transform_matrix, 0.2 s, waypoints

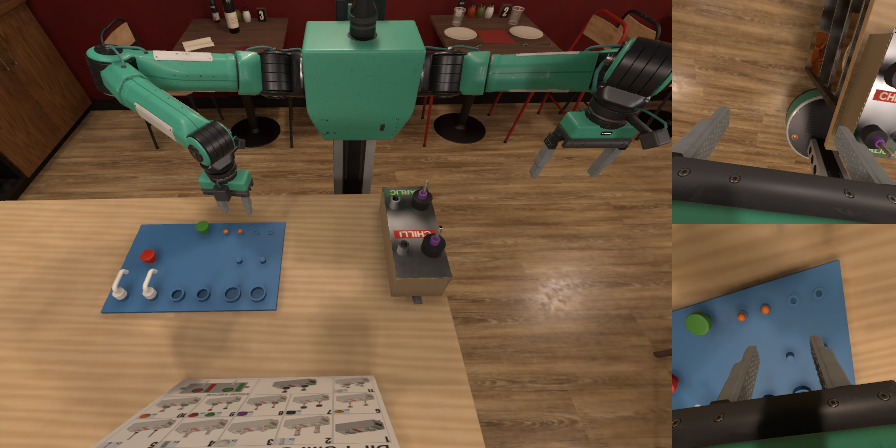R 454 -330 141, 0 0 -100, 8 100 0, 53. L 501 400 317, 0 0 -100, 0 -100 0, 110. Base. Camera 987 -64 758, -62 -1 -79, -1 100 -1
right matrix: -0.997 0.083 0.002 0.454 0.083 0.997 0.002 -0.330 -0.002 0.002 -1.000 0.141; gripper: 0.053
left matrix: 1.000 0.001 -0.002 0.501 0.001 -1.000 -0.001 0.400 -0.002 0.001 -1.000 0.317; gripper: 0.110
base: 0.000 0.000 0.000

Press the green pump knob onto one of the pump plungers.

right matrix: -0.996 0.084 0.001 0.444 0.084 0.996 -0.004 -0.382 -0.001 -0.004 -1.000 0.121
left matrix: 1.000 0.001 -0.002 0.501 0.001 -1.000 0.000 0.400 -0.002 0.000 -1.000 0.317
